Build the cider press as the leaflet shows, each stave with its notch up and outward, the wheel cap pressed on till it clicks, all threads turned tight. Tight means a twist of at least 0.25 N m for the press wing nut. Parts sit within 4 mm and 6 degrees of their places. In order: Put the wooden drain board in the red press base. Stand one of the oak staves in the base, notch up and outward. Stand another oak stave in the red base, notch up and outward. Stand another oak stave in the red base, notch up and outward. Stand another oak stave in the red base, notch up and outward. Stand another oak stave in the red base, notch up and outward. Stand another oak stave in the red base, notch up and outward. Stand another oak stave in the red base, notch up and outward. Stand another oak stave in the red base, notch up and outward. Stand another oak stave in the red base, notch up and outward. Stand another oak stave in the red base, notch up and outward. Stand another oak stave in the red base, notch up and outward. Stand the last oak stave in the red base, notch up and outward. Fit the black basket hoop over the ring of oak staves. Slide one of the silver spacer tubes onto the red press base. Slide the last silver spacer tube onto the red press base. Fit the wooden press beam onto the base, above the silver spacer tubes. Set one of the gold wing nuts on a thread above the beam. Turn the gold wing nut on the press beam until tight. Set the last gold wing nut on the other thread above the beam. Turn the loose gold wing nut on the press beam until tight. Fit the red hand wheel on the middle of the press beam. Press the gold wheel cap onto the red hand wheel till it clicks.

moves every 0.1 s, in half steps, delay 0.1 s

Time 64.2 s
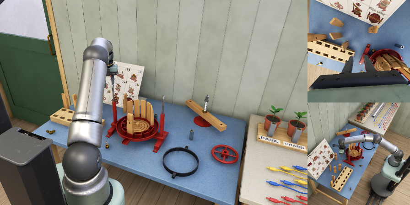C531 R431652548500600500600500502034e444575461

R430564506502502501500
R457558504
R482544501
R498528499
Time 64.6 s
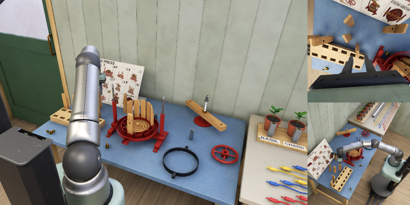C531 R420664549500600500600500501034e438581464

hold
R500502500
hold
hold
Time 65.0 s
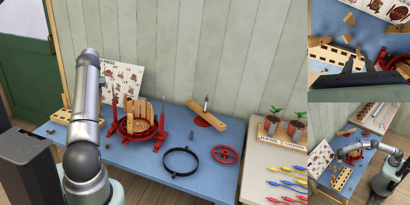C531 R420666549500600500600500501034e438581464

R502520501
R502538501
R502546501
R500538500500502500500
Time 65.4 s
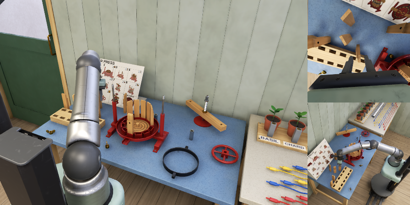C531 R421672549500600500600500501034e438584465

R500526500
R500512500500500500466
R500504500
hold
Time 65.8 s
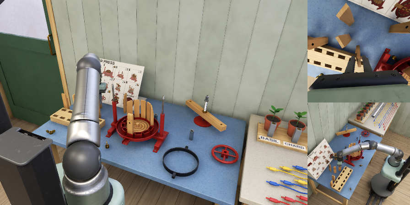C531 R421676549500600500600500501009e438586466

hold
R500498500
R500478500
R504450500
R522422498500504500500
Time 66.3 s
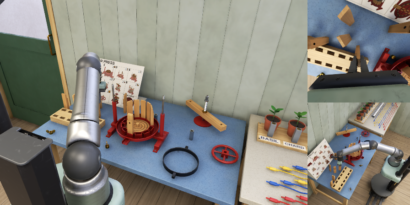C531 R421671549500600500600500501009e438583465

R542404498500508500500
R559398494500512500500
R570402488500514500500
R576408480497516501500
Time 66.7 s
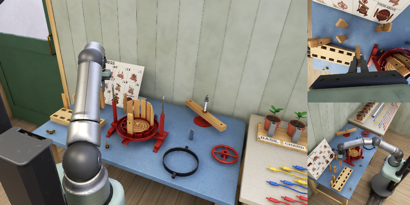C531 R433649548500600501600500492009e444572459

R576412473497518501500
R576416463500518500500
R575422449500518500500
R573432435500522500500
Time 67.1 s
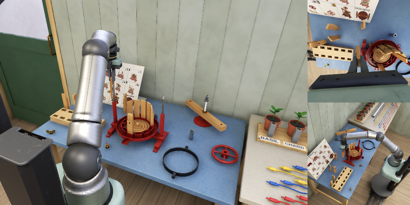C531 R452629538499600501597501476009e452560450

R567448424498522499500
R555478415498520499500
R544516416498518499500
R527564440500514500500
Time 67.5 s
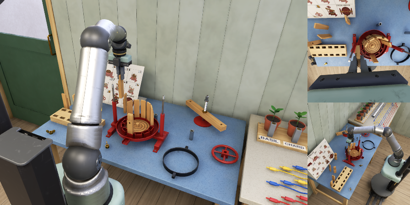C531 R464628520500600500592500462009e456547434

R514596467500508500500
R505606487
R502598494
R501576498
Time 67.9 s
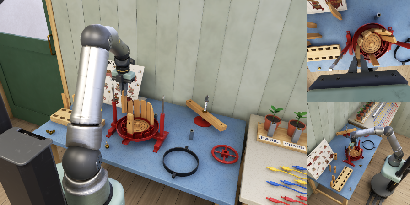C531 R465650517500600500592500460009e457549437

R500552500
R500528500
R499512502
hold
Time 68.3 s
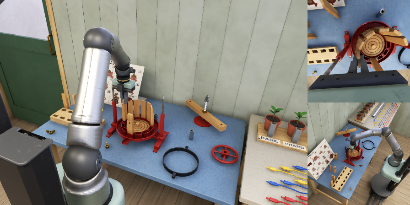C531 R465656517500600500592500460009e457551439

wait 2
R498502499
R498508499
R500512500
R500514500
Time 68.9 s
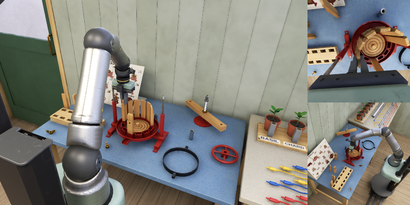C531 R465657517500600500592500460009e457552440

R500516500
R500518500
R500524500
R500526500
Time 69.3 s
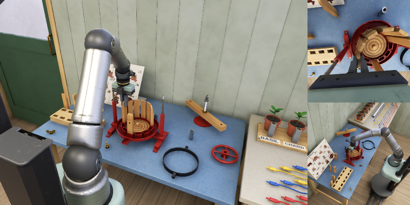C531 R465661517500600500592500460009e457553442

R500518500
hold
hold
R500500500500500500513
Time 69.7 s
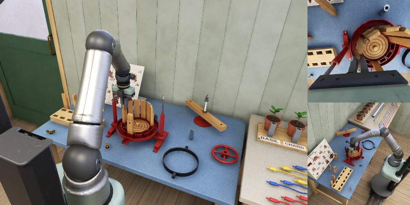C531 R465664517500600500592500460009e457554443

hold
hold
hold
R500486500
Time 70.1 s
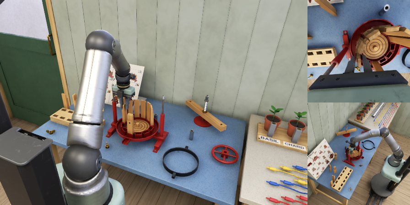C531 R465664517500600500592500460022e457554443

R500462500
R498432504500500500512
R499404508
R491392527500498500500
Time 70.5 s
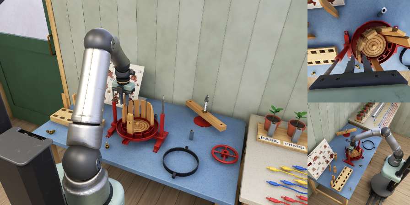C531 R465652518500600500592500460034e457550438

R479398554500496500500
R461430577498494499500
R440470587498492499500
R420508583500490500500
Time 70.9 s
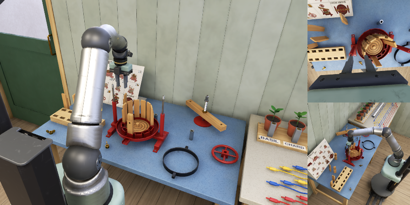C531 R459633531500600500593500463034e453555445

R406538565500490500500
R402560542500490500500
R406576523500492500500
R423578509502494501500
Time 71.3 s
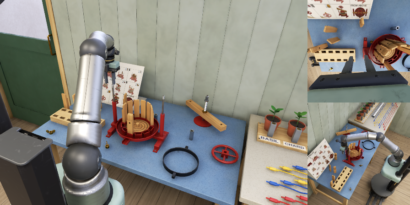C531 R436645543500600499596499471034e445567455

R444572500
R467554497
R486538498
R496518498500498500500
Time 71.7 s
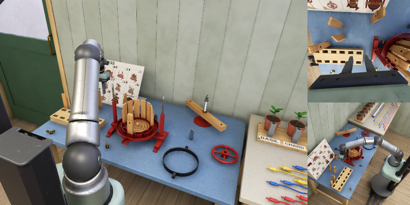C531 R427657543500600500596500472034e441570458

hold
R500502500
hold
hold
B500504500
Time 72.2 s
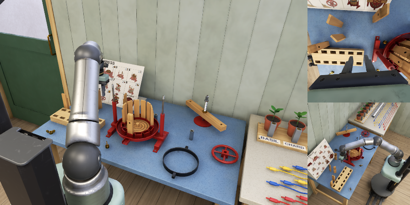C531 R427658543500600500596500473034e441571458

B500514500
B500528500
B500541500
B500551500
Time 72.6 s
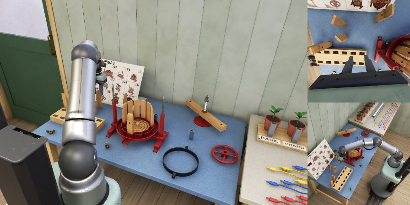C531 R420658546500600500596500473034e431571462

B500557500
B500559500
B500557500
B500551499
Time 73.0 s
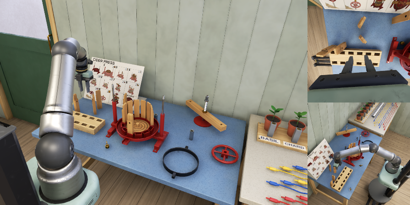C531 R396658556500600500596500473034e407571473

B500541499
B500529500
B500515500
hold
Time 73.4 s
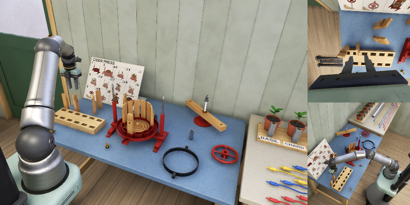C531 R381658563500600500596500473034e394571478

hold
hold
hold
hold
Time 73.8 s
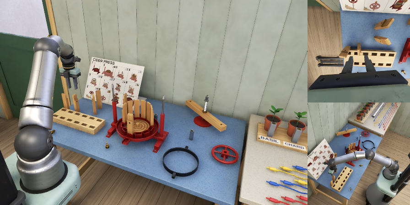C531 R381658563500600500596500473034e395571478

R500506500500502500500
R500514500
R500528500500502500500
R500538500
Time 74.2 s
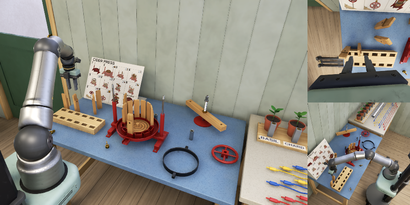C531 R381662563500600500596500471034e395572479

R500530500
R500514500
hold
R500502500
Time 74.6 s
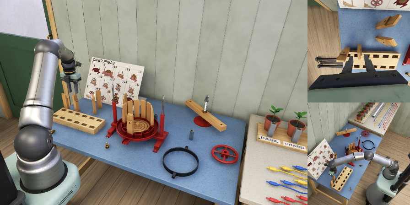C531 R381666563500600500596500471034e394573480

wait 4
R503500499
hold
hold
hold
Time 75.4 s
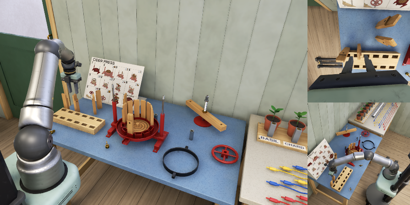C531 R382666563500600500596500471034e395573480

R500520500
R503538499
R503544499
R502538501
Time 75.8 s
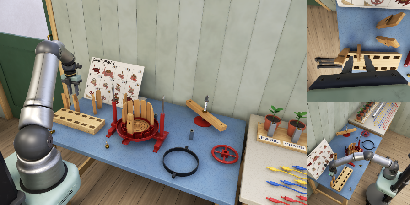C531 R382672563500600500596500471034e395576482

R500528500
R500514500500502500466
hold
hold
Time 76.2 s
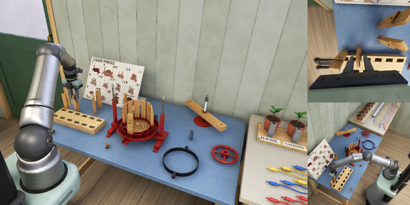C531 R382676563500600500595500470009e394578483

hold
R500496500
R500476500
R501452498
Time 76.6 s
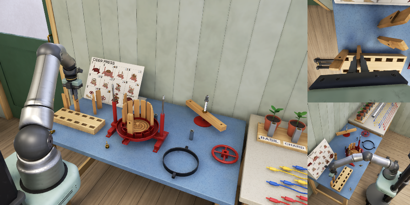C531 R382674563500600500595500470009e394577482

R506422492
R512400481
R520392463
R528400449
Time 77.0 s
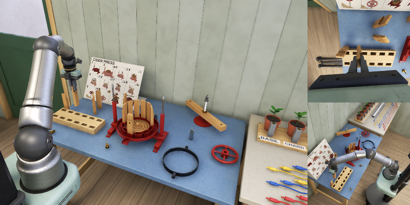C531 R385651557500600501595500470009e396565474

R539408438
R547416429498502499500
R554424423
R561432421500502500500
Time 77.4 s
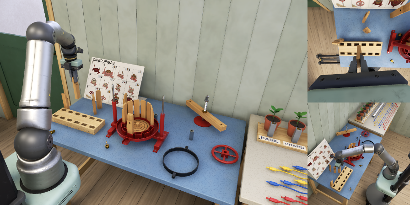C531 R395635543500600500595500469009e401549457

R567440422499504502500
R574448421
R580454423498502499500
R585458425498504499500
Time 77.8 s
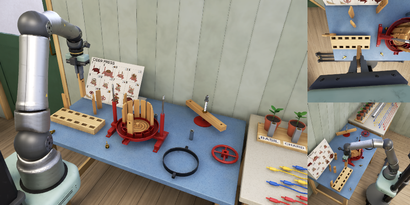C531 R411623526500600501595501467009e406538439

R592466430
R596474436498502499500
R603480441498504499500
R607484447
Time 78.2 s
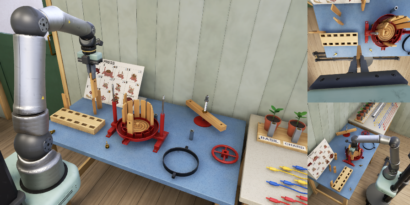C531 R432617512500600500594500465009e410534428

R610494455500502500500
R611500462500504500500
R614508470
R617516475499502497500
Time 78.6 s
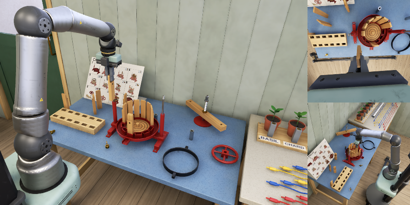C531 R461617503499600500593501463009e415535427

R614528482501502498500
R611536488500504500500
R609548493
R602562499501502498500
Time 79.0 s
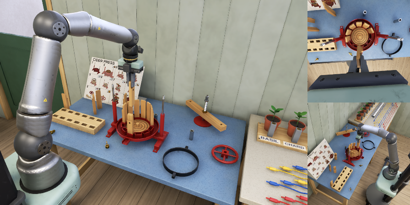C531 R483624501499600499592501461009e426540436

R588576502
R574588505501502498500
R552592506
R529590503
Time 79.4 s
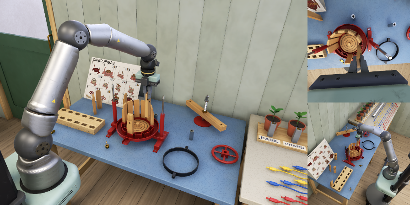C531 R499643502500600500592500460009e438549445

R510572502
R502552501
R500528500
R500512500
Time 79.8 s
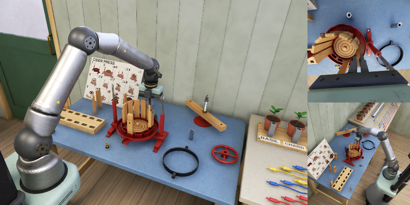C531 R501655502500600500592500460009e442553449

hold
hold
hold
R500504500
R500508500
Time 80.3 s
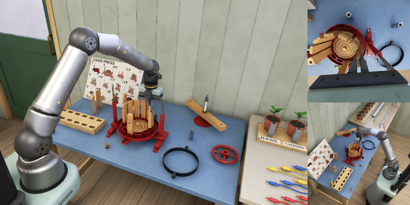C531 R501656502500600500592500460009e442553449

R498512499
R498514499
R500516500
R500518500
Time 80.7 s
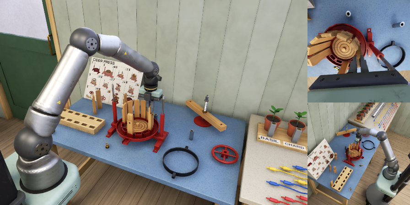C531 R500659502500600500592500460009e443554450

R500522500
R500526500
R500518500
R500506500
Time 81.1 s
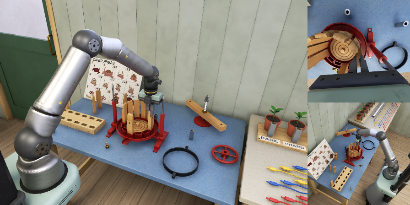C531 R501664502500600500592500460009e444556451

hold
hold
R500500500500500500513
hold
hold
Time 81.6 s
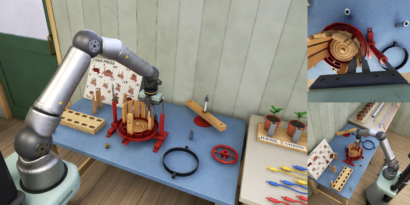C531 R501664502500600500592500460022e444556451

hold
R500488500
R499464502
R494438510500500500512
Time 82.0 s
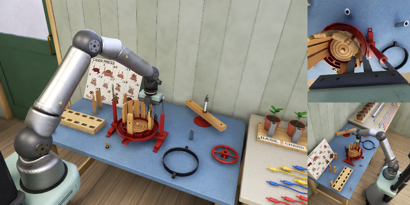C531 R501662502500600500592500460022e443554450

R485414526500498500500
R472412547500496500500
R457428571500494500500
R447454591499492502500
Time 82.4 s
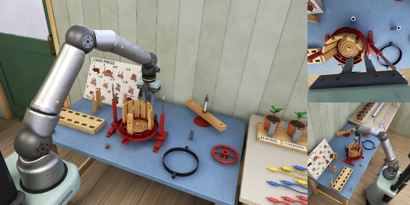C531 R494642512500600500593500463034e437551449

R442476602499492502500
R440494603500492500500
R440508603500492500500
R441518601500492500500
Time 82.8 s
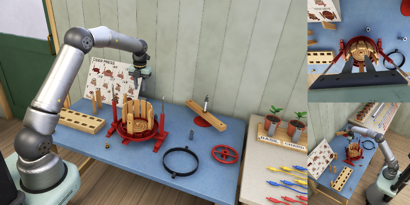C531 R481640534500600500595500468034e434558461

R441528599500492500500
R442538597500492500500
R443548595502492501500
R449558587502494501500
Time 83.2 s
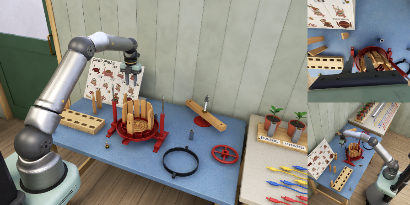C531 R469646553500600499596500474034e431573475

R456566575503494499500
R468568556
R483560530500498500500
R495544511
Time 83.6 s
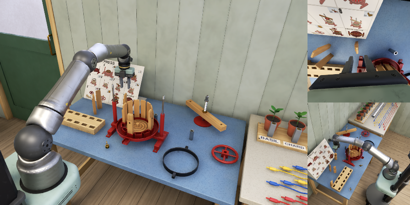C531 R460662568500600499597500477034e430589484

R499526502
R500512500
hold
hold
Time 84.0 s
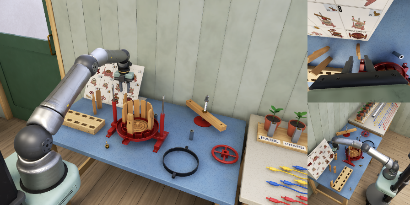C531 R460666568500600500597500477034e430590485

hold
R500518500
R500538500
R502546501
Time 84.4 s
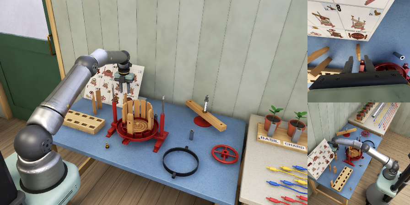C531 R460671568500600500597500477034e430592485

R502540501
R502528501
R500512500500500500466
hold
